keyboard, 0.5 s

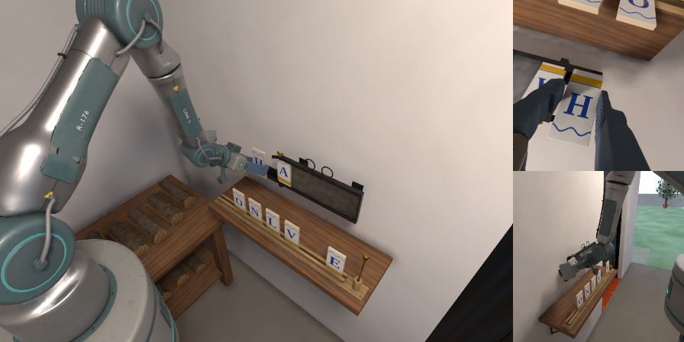R -60 619 794, 54 64 54, -70 -1 71, 54. Camera 840, -5 64 77, 100 7 0

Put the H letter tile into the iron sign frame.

> d21 f5 w24 e1 l1 x12
